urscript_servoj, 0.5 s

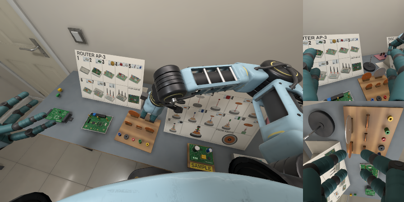R joints 83 37 -80 135 -108 88 122, 357 -33 1064, 28 19 -94, -88 44 -17, 21, tips 19 -18 131, 19 19 131, -19 19 131, -19 -19 131. L joints -27 16 59 140 -64 77 -134, 340 303 1180, 71 -70 -7, -70 -71 7, 112, tips 19 66 131, 19 -66 131, -19 -66 131, -19 66 131. Torso joints 767. Base. Camera 125 -9 1457, 57 -8 -81, -14 -99 0
servoj([1.4489, 0.6520, -1.4048, 2.3584, -1.8812, 1.5397, 2.1223]) # right
rq_move(207) # right
set_thumb([0.019, -0.018, 0.131]) # right
set_index([0.019, 0.019, 0.131]) # right
set_middle([-0.019, 0.019, 0.131]) # right
set_ring([-0.019, -0.019, 0.131]) # right
servoj([-0.4782, 0.2751, 1.0345, 2.4375, -1.1173, 1.3503, -2.3446]) # left
rq_move(0) # left
set_thumb([0.019, 0.066, 0.131]) # left
set_index([0.019, -0.066, 0.131]) # left
set_middle([-0.019, -0.066, 0.131]) # left
set_ring([-0.019, 0.066, 0.131]) # left
set_torso([0.767])
set_base([0.000, 0.000, 0.0000])

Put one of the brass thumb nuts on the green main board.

servoj([1.4495, 0.6489, -1.4052, 2.3577, -1.8814, 1.5412, 2.1245]) # right
rq_move(208) # right
set_index([0.019, 0.019, 0.130]) # right
servoj([-0.4785, 0.2743, 1.0364, 2.4364, -1.1158, 1.3516, -2.3458]) # left
set_base([-0.007, -0.039, -0.2729])
